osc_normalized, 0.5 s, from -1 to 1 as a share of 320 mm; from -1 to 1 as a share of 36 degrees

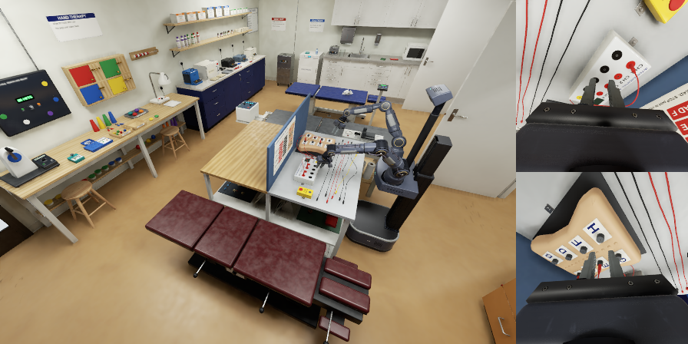R 619 -234 178, 29 23 -93, -83 55 -13, 23. L 629 364 173, 29 -20 -94, 84 52 15, 23. Base. Camera 474 1802 1270, 34 -69 -64, -90 -43 -2

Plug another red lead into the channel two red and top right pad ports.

[-0.178, -0.186, -0.054, -0.493, 0.195, 0.211, 0.59, -0.190, 0.136, -0.041, 0.478, 0.185, -0.225, 0.59, 0.000, 0.000, 0.000]
